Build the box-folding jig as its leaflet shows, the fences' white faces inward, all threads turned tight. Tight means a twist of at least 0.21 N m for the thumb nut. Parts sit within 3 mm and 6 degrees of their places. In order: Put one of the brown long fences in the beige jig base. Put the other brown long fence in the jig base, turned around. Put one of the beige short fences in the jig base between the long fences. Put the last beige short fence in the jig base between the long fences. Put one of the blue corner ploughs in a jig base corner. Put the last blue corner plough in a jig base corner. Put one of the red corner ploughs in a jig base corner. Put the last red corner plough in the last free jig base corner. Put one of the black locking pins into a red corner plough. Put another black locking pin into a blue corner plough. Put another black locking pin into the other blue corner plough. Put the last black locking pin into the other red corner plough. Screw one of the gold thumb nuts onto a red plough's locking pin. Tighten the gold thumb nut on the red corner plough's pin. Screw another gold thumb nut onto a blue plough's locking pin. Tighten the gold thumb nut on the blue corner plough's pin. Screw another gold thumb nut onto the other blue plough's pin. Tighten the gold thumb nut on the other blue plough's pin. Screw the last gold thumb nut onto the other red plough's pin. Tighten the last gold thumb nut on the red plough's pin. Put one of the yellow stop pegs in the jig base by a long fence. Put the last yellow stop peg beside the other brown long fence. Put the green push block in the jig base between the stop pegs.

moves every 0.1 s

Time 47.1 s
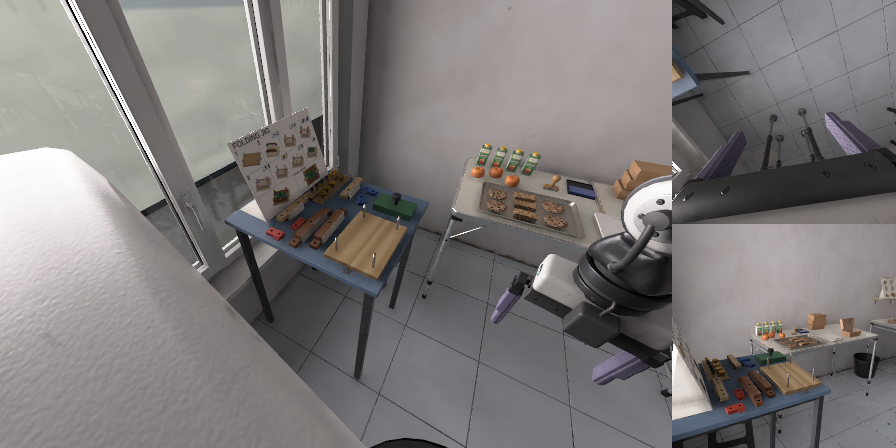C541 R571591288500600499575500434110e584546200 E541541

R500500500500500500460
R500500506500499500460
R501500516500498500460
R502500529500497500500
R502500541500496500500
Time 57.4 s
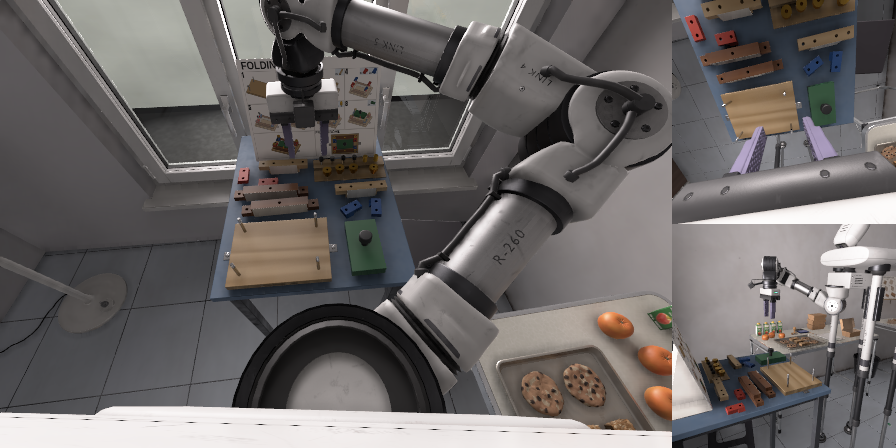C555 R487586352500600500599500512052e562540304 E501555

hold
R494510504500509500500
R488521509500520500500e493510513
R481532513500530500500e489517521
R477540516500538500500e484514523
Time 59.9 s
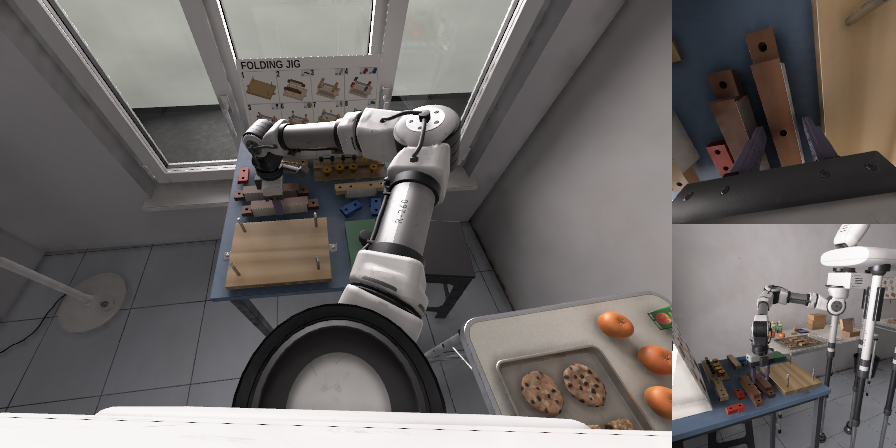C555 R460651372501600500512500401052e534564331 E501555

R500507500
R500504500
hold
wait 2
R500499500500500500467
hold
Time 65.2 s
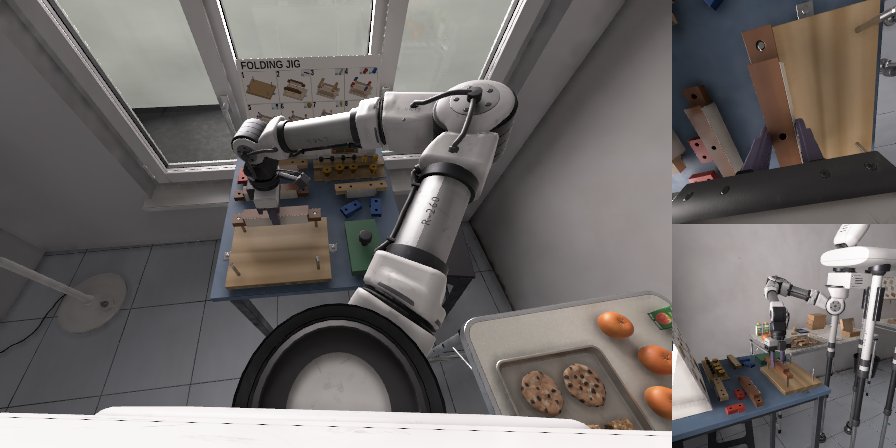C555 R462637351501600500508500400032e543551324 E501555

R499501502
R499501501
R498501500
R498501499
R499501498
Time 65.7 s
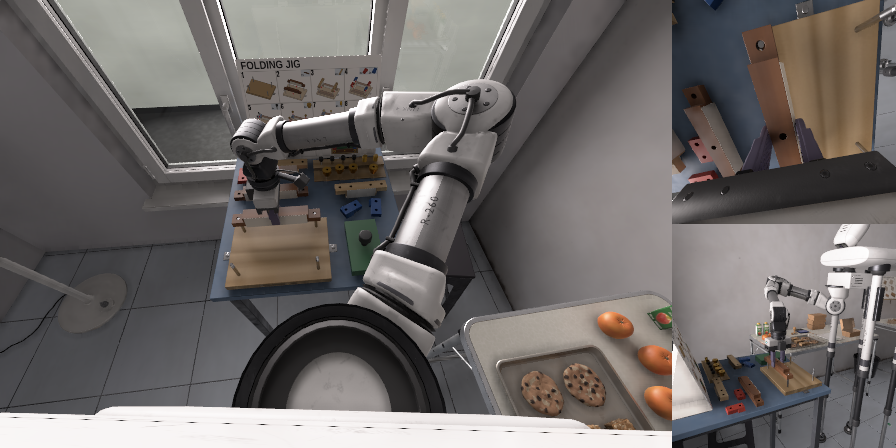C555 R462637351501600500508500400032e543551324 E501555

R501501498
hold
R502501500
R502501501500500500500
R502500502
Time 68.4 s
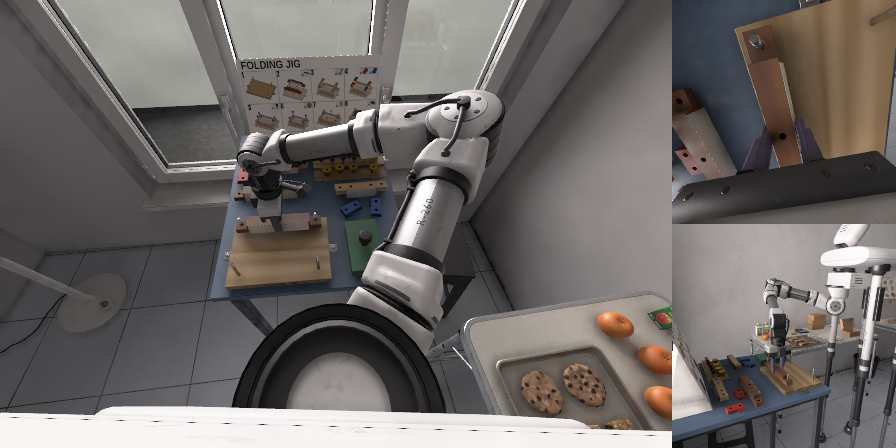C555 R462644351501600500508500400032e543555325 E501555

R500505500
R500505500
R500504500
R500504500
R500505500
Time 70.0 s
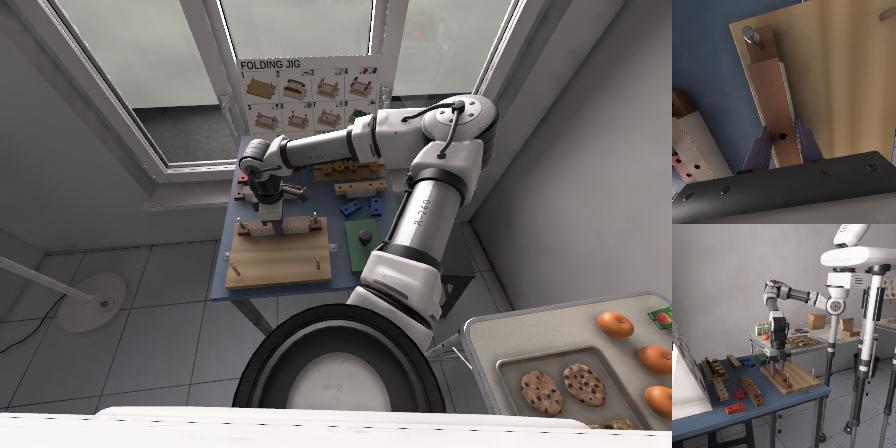C555 R462648351501600500508500400037e542557326 E501555

hold
hold
hold
R500489500500500500506
R500477501500503500500
R500471506500515500500
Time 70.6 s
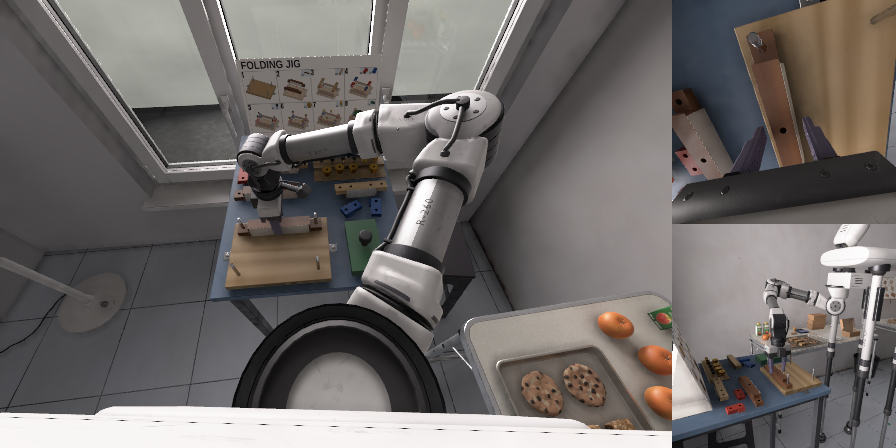C555 R462643351501600500506500400051e543554325 E501555

R499471511500529500500
R499479516499538501500
R499489517499543501500
R499496518500545500500
R499499518500545500500
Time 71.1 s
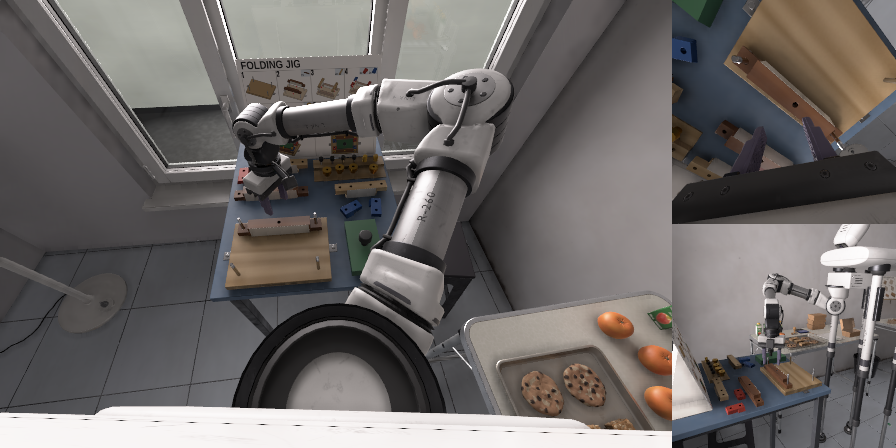C555 R462633359500600500440500420051e540548324 E501555

R499500518500545500500
R499500518500545500500
R498500518500545500500e493501504
R498500518500545500500e497510505
R499500518500545500500
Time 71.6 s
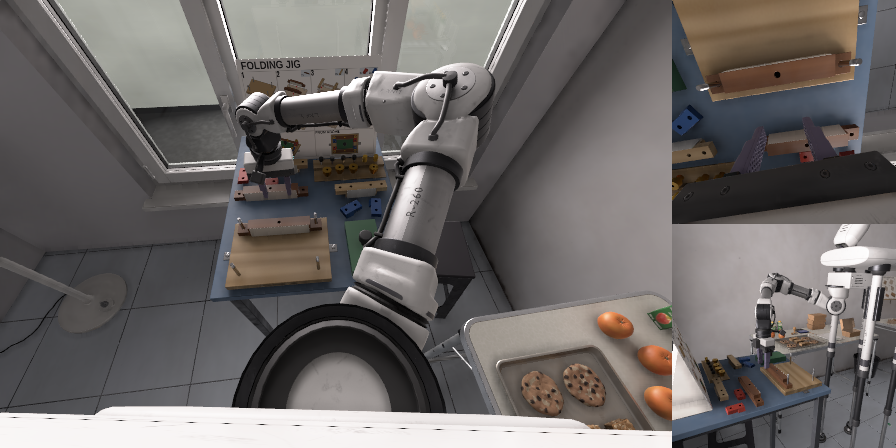C555 R461633369500600500400500493051e536549326 E501555

R500500518500545500500
R499500518500545500500
R499500518500545500500
R499500518500545500500
R499501518500545500500
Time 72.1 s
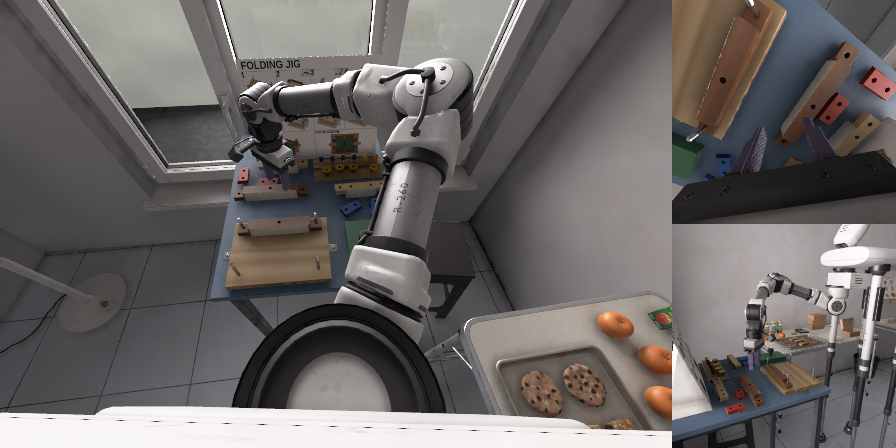C555 R461633379501600500430500571051e530547328 E501555

R499502517500543500500
R500503516500540500500
R499504512500532500500
R500505509500523500500
R499506505500512500500
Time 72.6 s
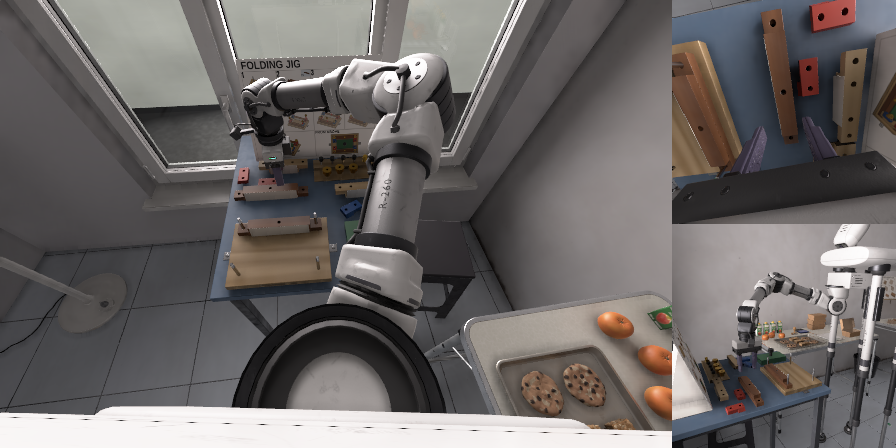C555 R461635386501600500488500599051e525547330 E501555

R500507502500504500500
R500505500500501500500
hold
hold
hold
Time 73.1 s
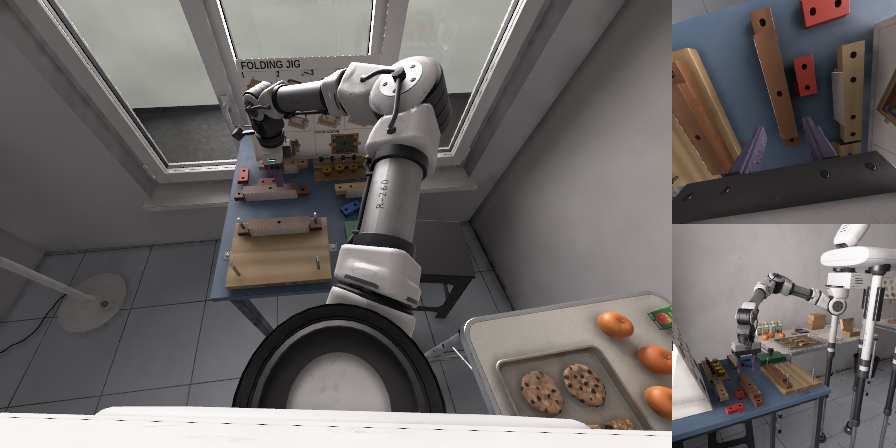C555 R461637387501600500492500600051e524548331 E501555

R500508500
R501517500
R501524501
R500526501
R500522500
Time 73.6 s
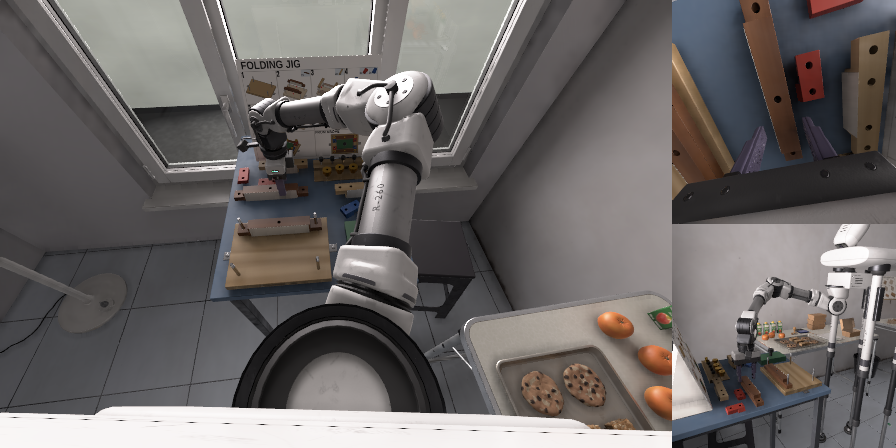C555 R461648387501600500492500600051e523553332 E501555

R500516500
R500511500
R500507500
R500503500
R500501500
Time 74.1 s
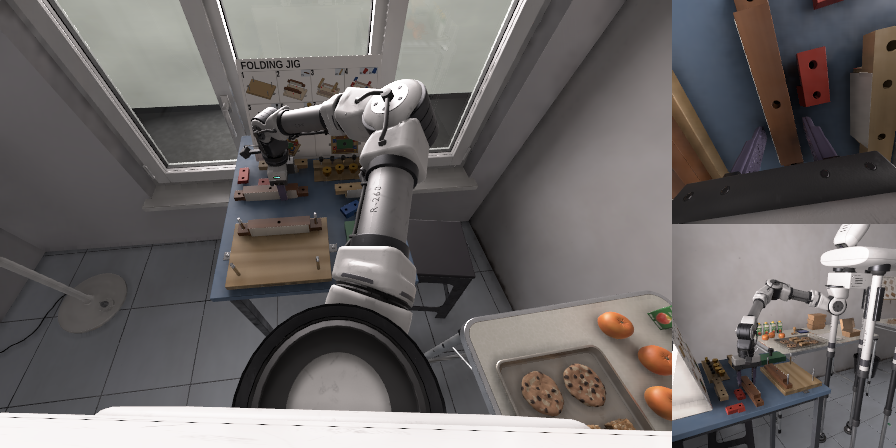C555 R461652387501600500492500600051e523556333 E501555

hold
hold
R500500500500500500467
hold
hold
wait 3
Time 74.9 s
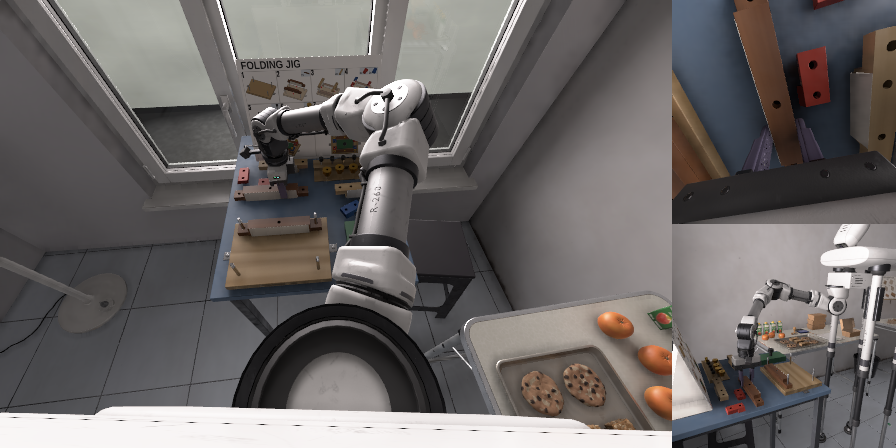C555 R461652387501600500492500600032e523556333 E501555

hold
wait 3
R500488500
R500473500
R500457499
R500449497500497500500
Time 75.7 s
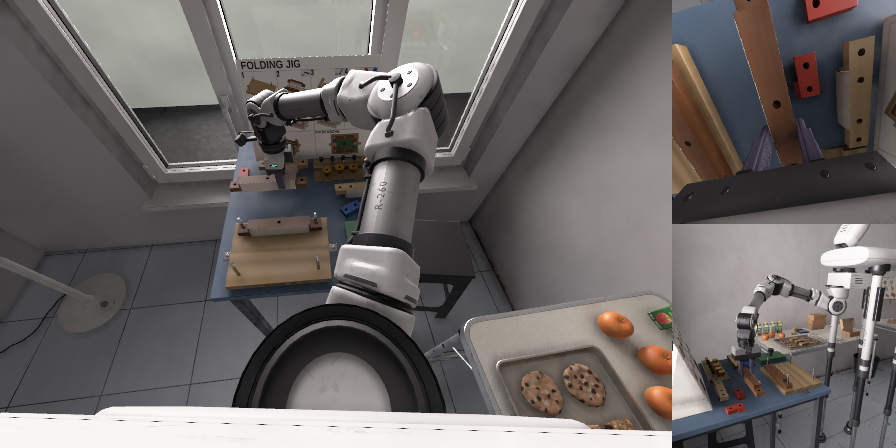C555 R461639387501600500492500600032e524550331 E501555

R499454487500483500500e513482490
R498465476500468500500e521495491
R498481469500460500500e521500492
R498493467500456500500
R497499466500455500500
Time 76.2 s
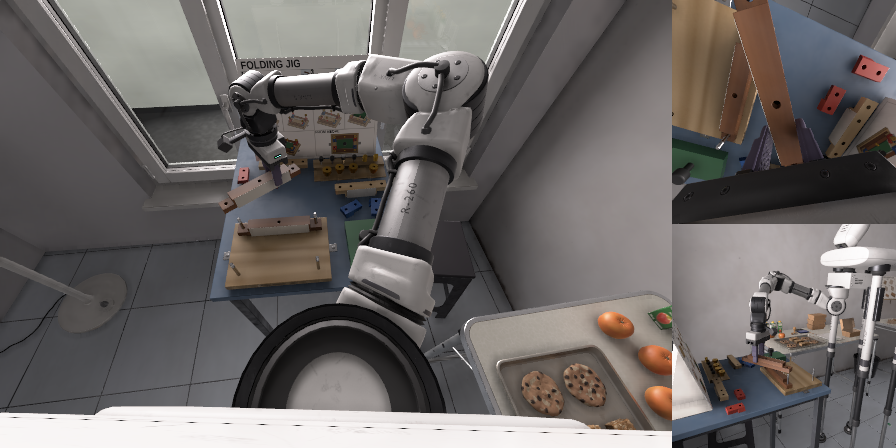C555 R460626372501600501432500573032e533545326 E501555

R497500466500455500500
R497500466500456500500
R497500466499456500500
R497500465499455500500
R497500465500455500500
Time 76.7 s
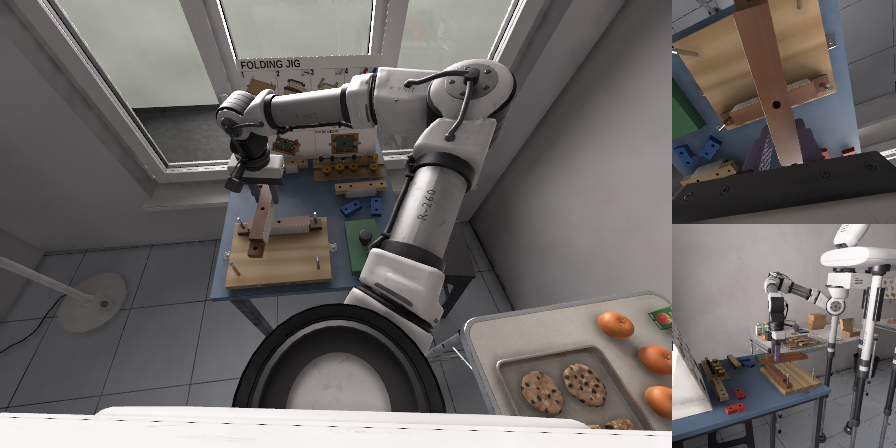C555 R458626354500600501400500497032e540546324 E501555

R498500466500455500500
R498500466499456499500
R497500466499456499500
R497500466500455500500
R498500466500455500500
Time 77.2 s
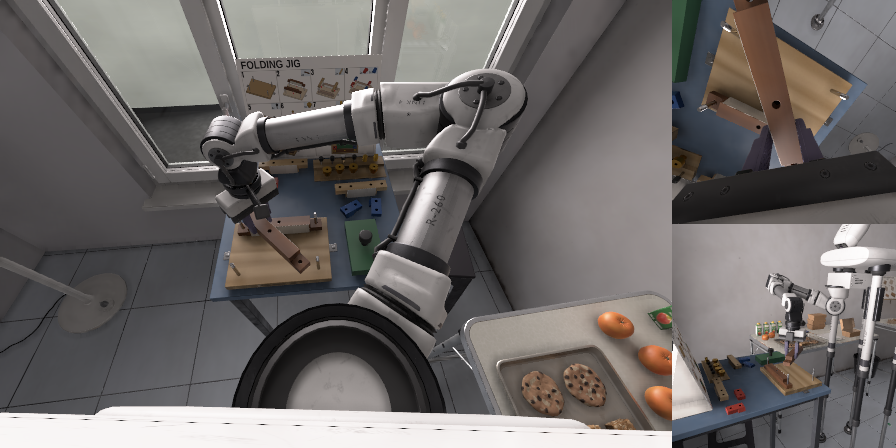C555 R456626335500600501437501422032e543548323 E501555

R498500466499456499500
R497501468499458499500
R498503470500461499500
R499506477500469500500
R499508484499478500500
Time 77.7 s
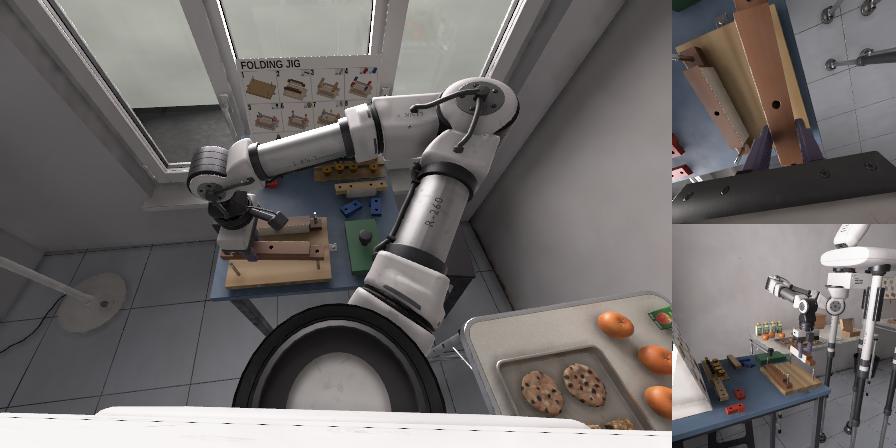C555 R455628320501600501502501400032e543551324 E501555

R499509491499489500500
R499507497500497500500
R500504500
hold
hold
hold
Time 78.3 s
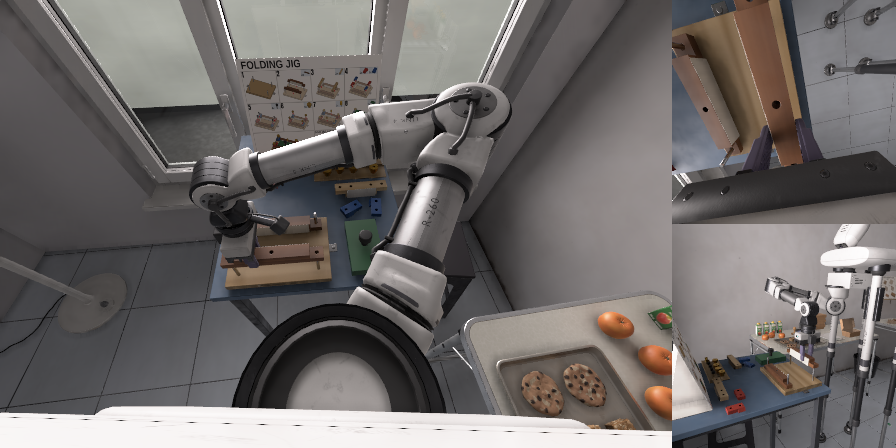C555 R455631318501600500508500400032e542553325 E501555

R500499500500500499500
R500500500
R500502500
R500504500
R500504500
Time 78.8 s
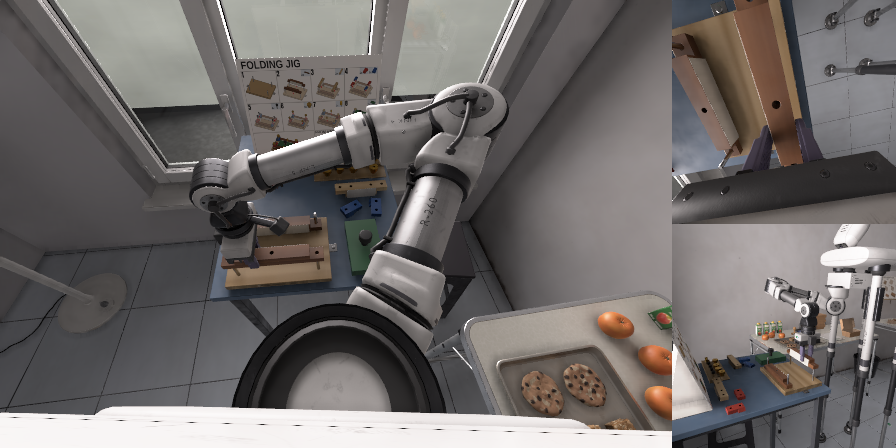C555 R455632319501600500508500400032e541553325 E501555

R500504500
R500504500
R500504500
R500505500
R500504500
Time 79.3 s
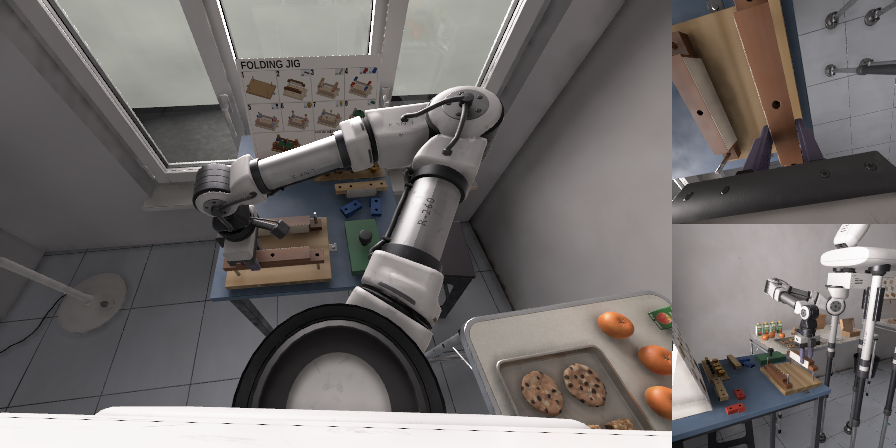C555 R455634319502600500508500400032e541554326 E501555

R500504500
R500504500
R500504500
R500503500
R500502500
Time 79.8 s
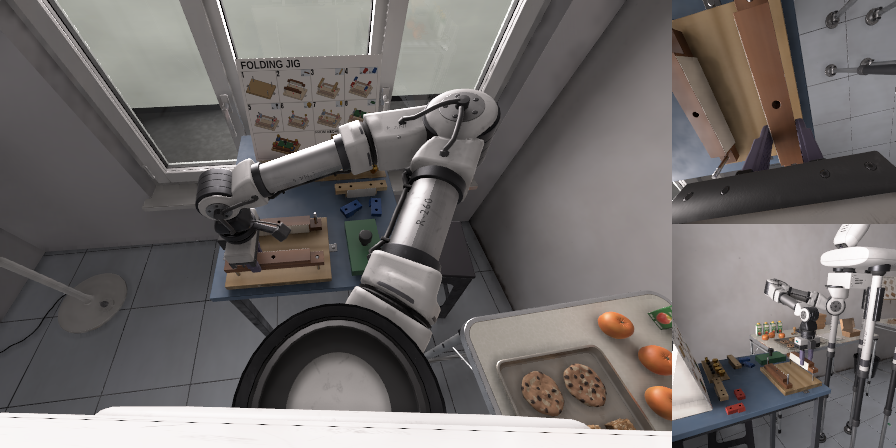C555 R455636318502600500508500400032e541555326 E501555

R500502500
hold
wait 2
R500500501500499501500
hold
R500500501500498500500
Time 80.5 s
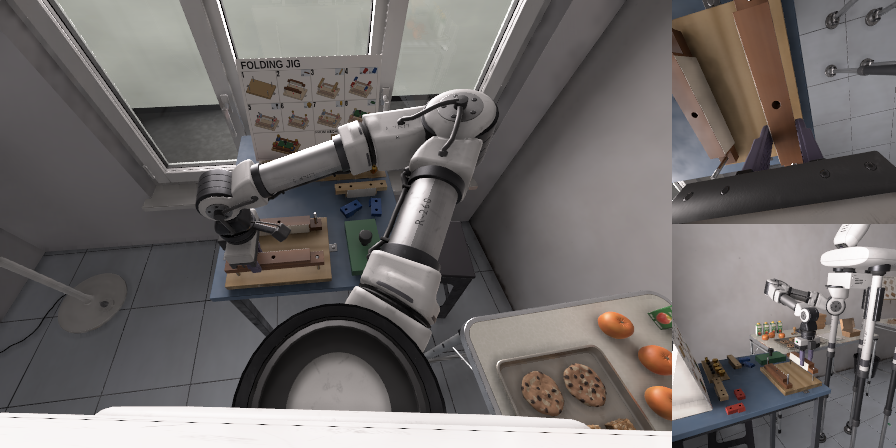C555 R455637319502600500508500400032e541556326 E501555

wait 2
R500500501501499500500
R500500501501500500500
R500500500
R500500500500501500500
R500500499500502500500
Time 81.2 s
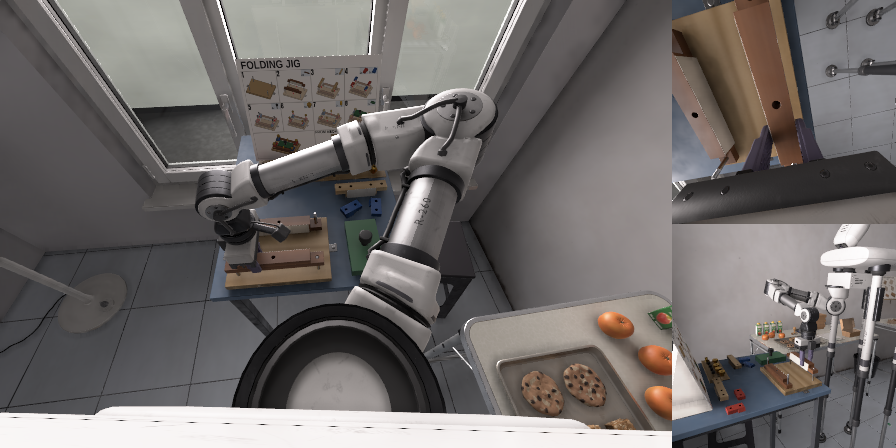C555 R454637318502600501508500400032e540555326 E501555

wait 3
R500500500
R500500500500500500500
R500501501
hold
R501500501500500500500
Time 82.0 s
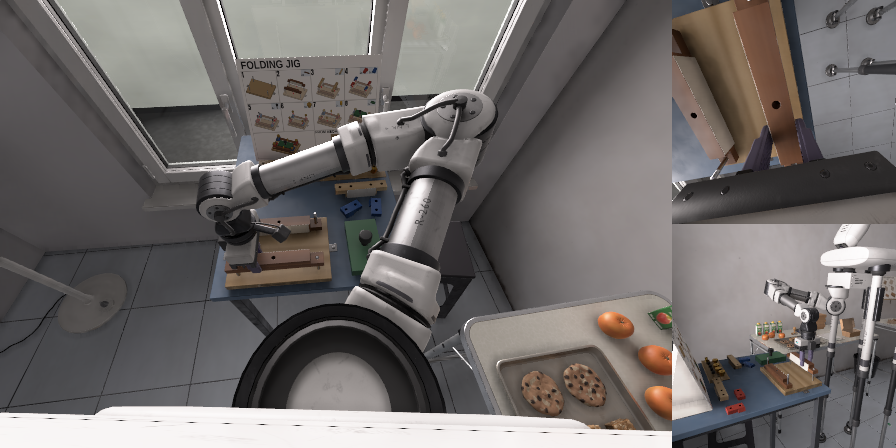C555 R454637319502600501508501400032e540556326 E501555

hold
hold
R500500500
R500502500
R499504499
R499505499
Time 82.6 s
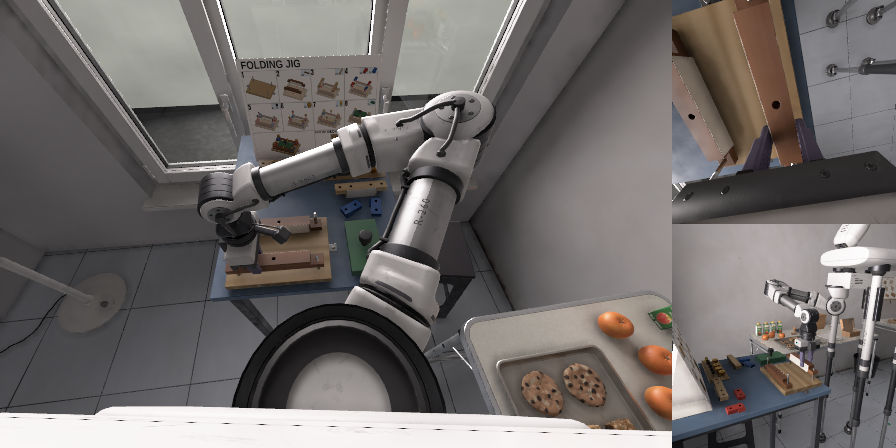C555 R454639318502600501508501400032e540556327 E501555

R500505500
R500505500
R500505500
R500505500
R500505500
